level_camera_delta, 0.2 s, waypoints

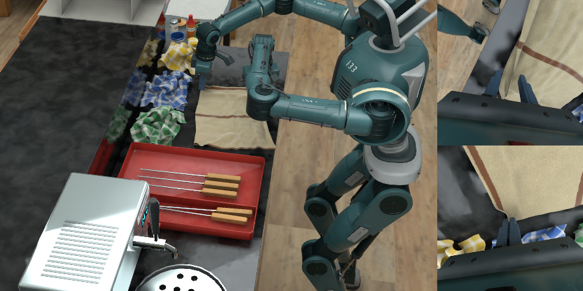R -41 1339 1787, -9 100 1, -15 0 -99, 2. L 148 1324 1702, -1 100 -1, -98 -1 -20, 36. Base. Camera 1359, 1 67 74, 100 -1 0

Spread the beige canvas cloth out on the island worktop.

R500500500500500500502 L500508500
